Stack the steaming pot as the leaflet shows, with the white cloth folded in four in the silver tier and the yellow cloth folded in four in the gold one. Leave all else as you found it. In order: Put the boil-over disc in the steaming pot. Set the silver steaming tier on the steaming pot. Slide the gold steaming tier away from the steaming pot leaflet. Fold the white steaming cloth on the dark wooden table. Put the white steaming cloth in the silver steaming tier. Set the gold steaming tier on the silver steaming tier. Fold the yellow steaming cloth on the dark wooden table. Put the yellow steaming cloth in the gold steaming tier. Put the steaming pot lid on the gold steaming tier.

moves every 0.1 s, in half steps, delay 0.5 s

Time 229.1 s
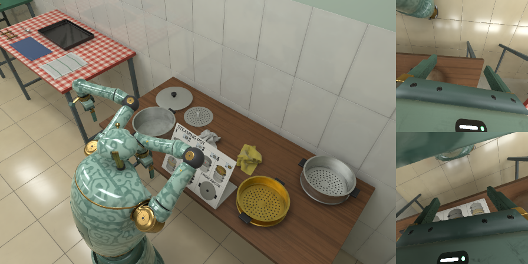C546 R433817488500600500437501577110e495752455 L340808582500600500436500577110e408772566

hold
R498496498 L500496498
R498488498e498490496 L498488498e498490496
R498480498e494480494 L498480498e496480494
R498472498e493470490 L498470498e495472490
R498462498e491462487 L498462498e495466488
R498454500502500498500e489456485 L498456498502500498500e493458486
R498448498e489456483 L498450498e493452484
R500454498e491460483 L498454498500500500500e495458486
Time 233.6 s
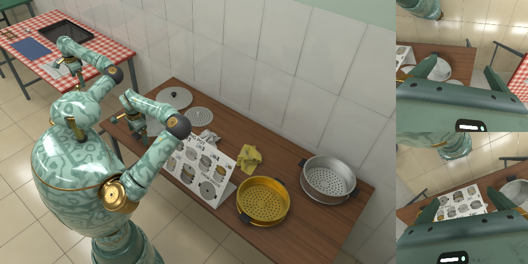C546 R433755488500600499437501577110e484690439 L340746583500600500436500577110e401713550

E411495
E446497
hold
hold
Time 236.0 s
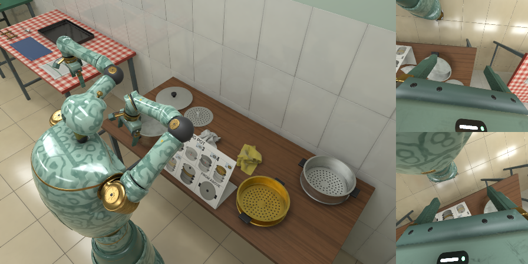C546 R418753490466594504441475577110e486690437 L340746582500600500436500577110e401713549

R478436555511536553500e517510486
R497434563511544553500e516510484
R518434572510550550500e517510483
R543438577509556546500e517510483
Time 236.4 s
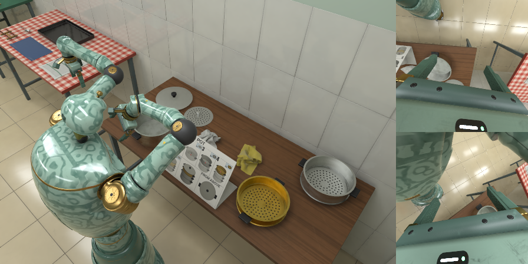C546 R406746496437576516464453580110e488691435 L340746582500600500436500577110e401713549

R567448579506564544500
R591464575504568539500e517510483
R616480570500572534500e517512483
R635500557494576529500e515510481
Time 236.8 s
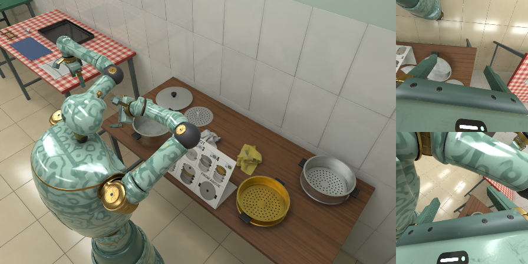C546 R403732509422545543510440580110e491693432 L340746582500600500436500577110e401713549

R649520540489580522500e515510481
R661536519485582519500e514508480
R673550492476584519500e515506476
R680560461471586528500e517506467
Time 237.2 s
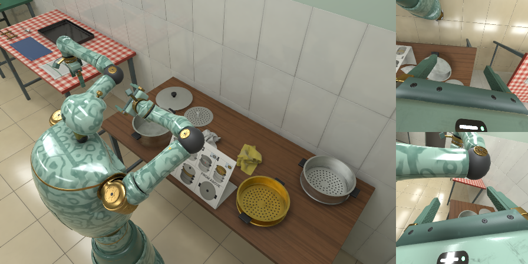C546 R420722526442521579562449559110e495694428 L340746582500600500436500577110e401713549

R678560435471586541500e517498454
R668558413474588556500e516496446
R646554398481588564500
R623552386487588567500
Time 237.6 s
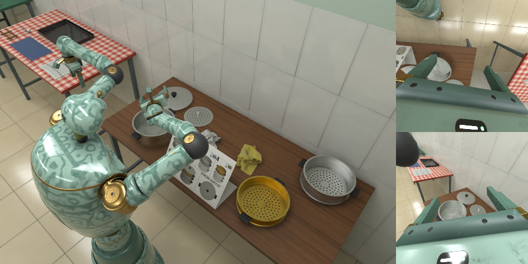C546 R453728532493524597593466515110e498697424 L340746582500600500436500577110e401713549

R599548380489586566500
R575544378490584562500e509502442
R552542380490580556500e508506447
R532538386489574551500e505504447
